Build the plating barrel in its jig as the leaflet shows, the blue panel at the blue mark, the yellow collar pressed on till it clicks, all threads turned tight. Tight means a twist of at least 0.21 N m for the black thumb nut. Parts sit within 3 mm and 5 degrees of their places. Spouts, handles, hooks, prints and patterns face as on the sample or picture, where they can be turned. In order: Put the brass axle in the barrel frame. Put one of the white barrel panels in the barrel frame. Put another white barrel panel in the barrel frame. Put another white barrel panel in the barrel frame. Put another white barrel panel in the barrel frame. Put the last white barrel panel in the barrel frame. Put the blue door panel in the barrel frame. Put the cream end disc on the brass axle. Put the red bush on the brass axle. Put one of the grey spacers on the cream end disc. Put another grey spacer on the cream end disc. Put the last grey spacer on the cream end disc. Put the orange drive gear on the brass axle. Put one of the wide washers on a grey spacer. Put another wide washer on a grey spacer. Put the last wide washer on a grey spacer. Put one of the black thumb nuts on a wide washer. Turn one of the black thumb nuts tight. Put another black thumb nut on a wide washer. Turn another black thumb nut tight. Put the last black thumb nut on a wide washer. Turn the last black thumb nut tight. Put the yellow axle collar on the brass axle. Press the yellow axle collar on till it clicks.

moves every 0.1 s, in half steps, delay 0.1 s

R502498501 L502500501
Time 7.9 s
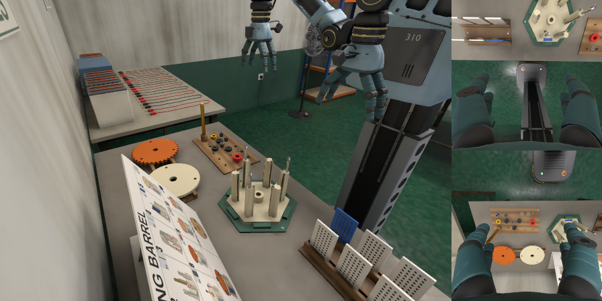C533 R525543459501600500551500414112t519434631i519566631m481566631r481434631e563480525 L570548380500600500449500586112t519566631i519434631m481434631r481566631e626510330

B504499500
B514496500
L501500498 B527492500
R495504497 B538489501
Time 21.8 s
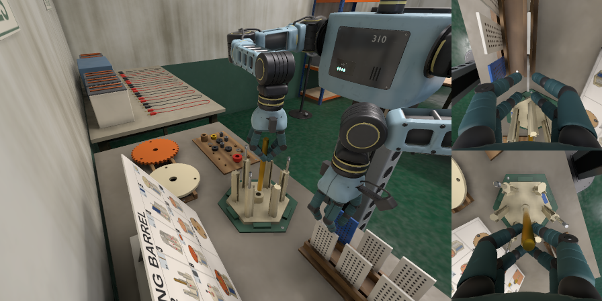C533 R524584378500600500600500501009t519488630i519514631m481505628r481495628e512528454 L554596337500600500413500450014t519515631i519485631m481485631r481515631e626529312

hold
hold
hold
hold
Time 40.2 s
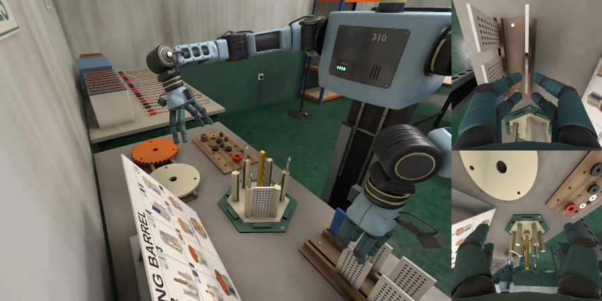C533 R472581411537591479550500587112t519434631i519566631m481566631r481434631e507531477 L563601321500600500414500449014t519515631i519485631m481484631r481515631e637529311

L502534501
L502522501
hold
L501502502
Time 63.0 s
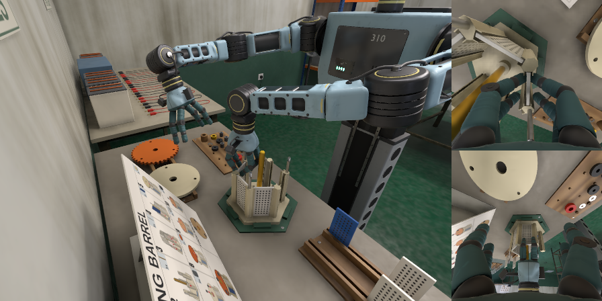C533 R472581411537591479550500587112t519434631i519566631m481566631r481434631e507532477 L510604391501600501413501549009t519516629i519491629m481483631r481516631e574533351

Lt500504500i500491501r500499500
L502498501t500496501i500496501m500501500
Lt500493502i500498502
hold
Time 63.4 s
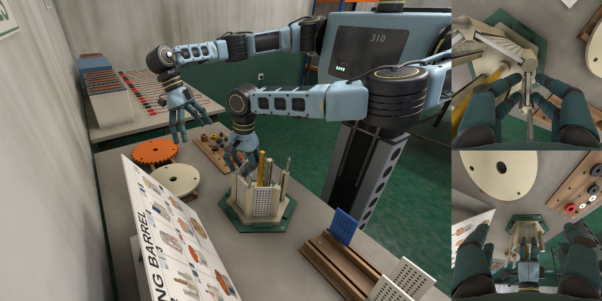C533 R472581411537591479550500587112t519434631i519566631m481566631r481434631e507531477 L510604391501600501413501549017t519518630i519484630m481484631r481515631e573533351

hold
hold
hold
L504480499t500501501
L504456499
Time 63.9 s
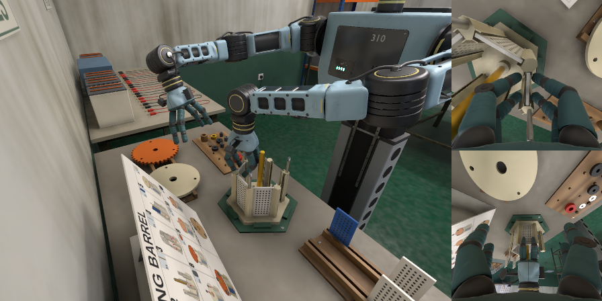C533 R472581411537591479550500587112t519434631i519566631m481566631r481434631e507532477 L510603391501600501413501549014t519515631i519485631m481485631r481515631e573533351

L502420499
L502392499
L508372494500498500500
L517370482498492499500
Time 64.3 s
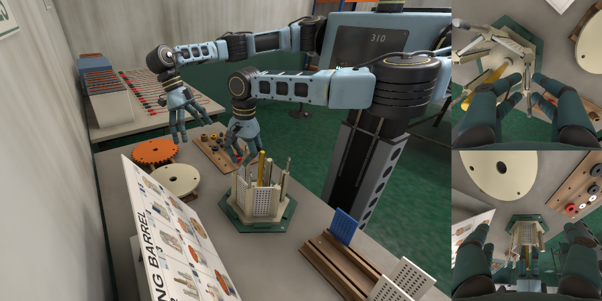C533 R472581411537591479550500587112t519434631i519566631m481566631r481434631e507532477 L510588391501600501413500548015t519516631i519485631m481485631r481515631e574526348

L539400452500484500500
L560438419501474498500
L579476392501468498500
L586498382501464498500
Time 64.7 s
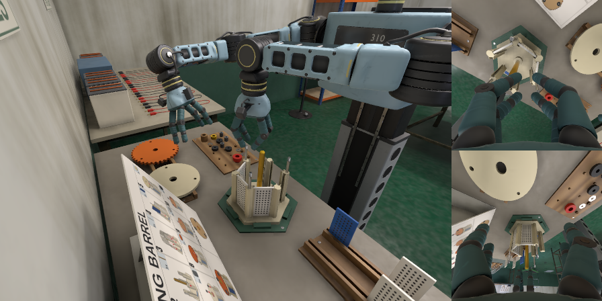C533 R472581411537591479550500587112t519434631i519566631m481566631r481434631e507532477 L517575380500600501407500538015t519516631i519485631m481485631r481515631e581520337

L591512381501462498500
L590518383499460498500
L590520383499458498500
L588520382498456499500
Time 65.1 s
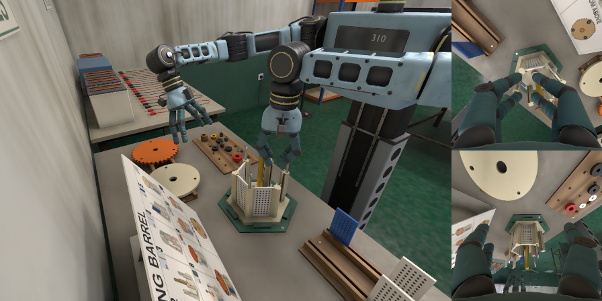C533 R472581411537591479550500587112t519434631i519566631m481566631r481434631e507532477 L532577361500600501401500516015t519516631i519485631m481485631r481515631e598521322

L589520380500456500500
L591520381501456498500
L591520381499456498500
L590520383499456498500
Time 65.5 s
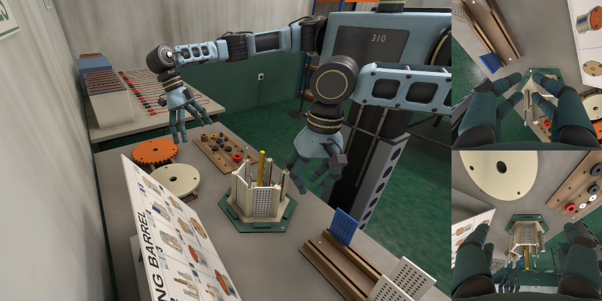C533 R472581411537591479550500587112t519434631i519566631m481566631r481434631e507532477 L547581338500600501401500488015t519516631i519485631m481485631r481515631e617522313

L588518382498458499500e608498482
L588518384498460499500
L588520384498462499500
L587526388499464498500
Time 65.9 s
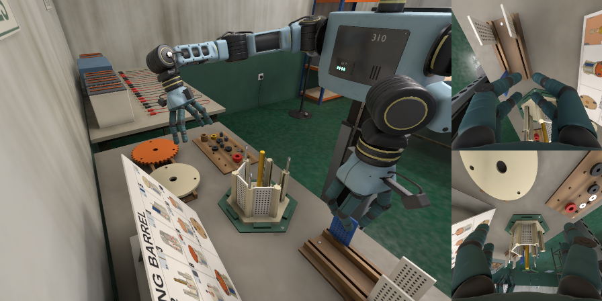C533 R472581411537591479550500587112t519434631i519566631m481566631r481434631e507531477 L560583321499600500405500468015t519516631i519485631m481485631r481515631e636522311

L578540396499466498500
L567554410498470499500
L547560440498478499500
L525554469
